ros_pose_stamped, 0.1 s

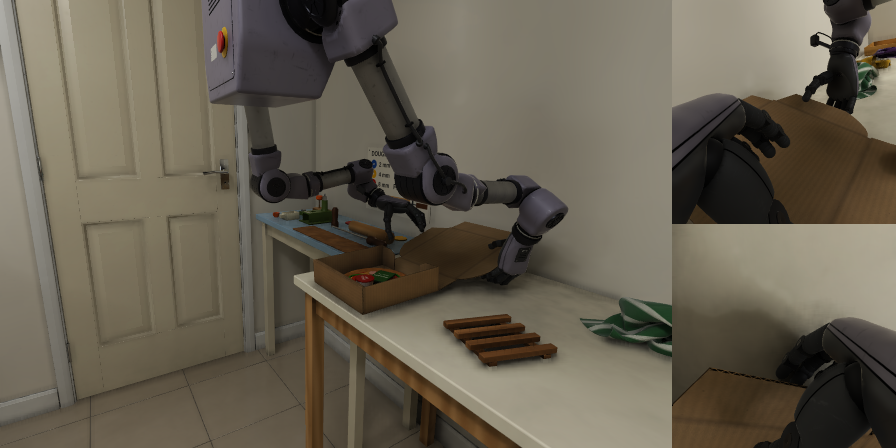R 588 -118 67, 20 92 -34, -6 -33 -94, 60, tips 15 9 124, 24 84 125, 5 84 126, -14 85 122, -36 85 109. L 474 116 108, -4 -54 -84, -75 58 -33, 80, tips 15 1 124, 25 -94 125, 5 -94 125, -15 -94 122, -38 -93 108. Base. Camera -250 -736 370, 48 85 -22, 87 -49 2
right_pose: {position: {x: 0.5877, y: -0.1182, z: 0.0673}, orientation: {x: -0.813, y: 0.083, z: -0.062, w: 0.573}}
right_gripper: {position: 0.0597}
right_thumb: {thumb_x: 0.0151, thumb_y: 0.0095, thumb_z: 0.1243}
right_index: {index_x: 0.0239, index_y: 0.0840, index_z: 0.1251}
right_middle: {middle_x: 0.0050, middle_y: 0.0842, middle_z: 0.1256}
right_ring: {ring_x: -0.0142, ring_y: 0.0847, ring_z: 0.1219}
right_little: {little_x: -0.0361, little_y: 0.0851, little_z: 0.1094}
left_pose: {position: {x: 0.4738, y: 0.1160, z: 0.1078}, orientation: {x: 0.388, y: -0.878, z: 0.248, w: 0.134}}
left_gripper: {position: 0.0800}
left_thumb: {thumb_x: 0.0150, thumb_y: 0.0010, thumb_z: 0.1241}
left_index: {index_x: 0.0248, index_y: -0.0939, index_z: 0.1255}
left_middle: {middle_x: 0.0050, middle_y: -0.0940, middle_z: 0.1250}
left_ring: {ring_x: -0.0150, ring_y: -0.0943, ring_z: 0.1216}
left_little: {little_x: -0.0377, little_y: -0.0928, little_z: 0.1077}
base: {forward: 0.0000, left: 0.0000, turn_left: 0.000}

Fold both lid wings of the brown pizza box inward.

right_pose: {position: {x: 0.5878, y: -0.1180, z: 0.0676}, orientation: {x: -0.813, y: 0.084, z: -0.060, w: 0.572}}
right_gripper: {position: 0.0594}
right_thumb: {thumb_x: 0.0152, thumb_y: 0.0094, thumb_z: 0.1243}
right_index: {index_x: 0.0235, index_y: 0.0842, index_z: 0.1251}
right_middle: {middle_x: 0.0050, middle_y: 0.0849, middle_z: 0.1257}
right_ring: {ring_x: -0.0145, ring_y: 0.0844, ring_z: 0.1215}
right_little: {little_x: -0.0357, little_y: 0.0846, little_z: 0.1095}
left_pose: {position: {x: 0.5061, y: 0.1307, z: 0.1118}, orientation: {x: 0.296, y: -0.922, z: 0.240, w: 0.066}}
left_gripper: {position: 0.0801}
left_thumb: {thumb_x: 0.0151, thumb_y: 0.0011, thumb_z: 0.1241}
left_index: {index_x: 0.0248, index_y: -0.0942, index_z: 0.1254}
left_middle: {middle_x: 0.0050, middle_y: -0.0942, middle_z: 0.1250}
left_ring: {ring_x: -0.0150, ring_y: -0.0945, ring_z: 0.1216}
left_little: {little_x: -0.0376, little_y: -0.0931, little_z: 0.1078}
base: {forward: 0.0001, left: 0.0000, turn_left: 0.000}
